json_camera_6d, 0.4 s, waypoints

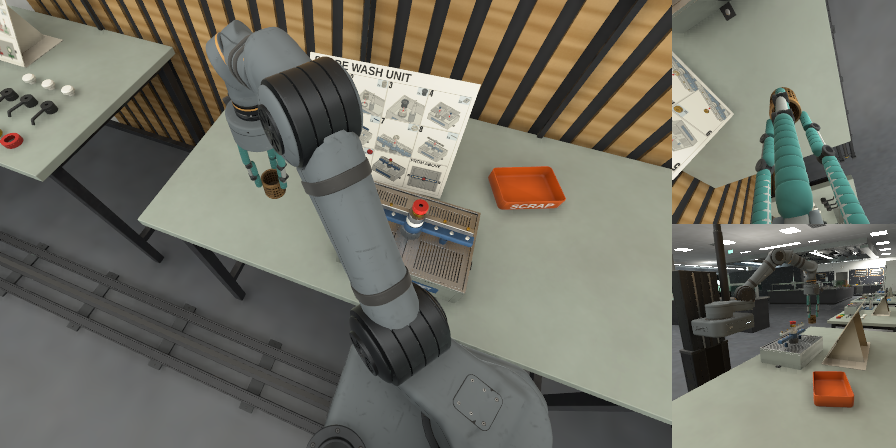R -148 -109 745, -1 48 88, -7 88 -48, 50. Base. Camera 1579, 0 -49 -87
{"arm": {"position": [-0.148, -0.109, 0.745], "rotation": [0.998, 0.062, -0.025, -0.066, 0.875, -0.479], "gripper": 0.050}, "base": [0.000, 0.000, 0.000]}

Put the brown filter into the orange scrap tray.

{"arm": {"position": [-0.022, -0.132, 0.668], "rotation": [0.998, 0.060, -0.033, -0.068, 0.871, -0.487], "gripper": 0.040}, "base": [0.000, 0.000, 0.000]}
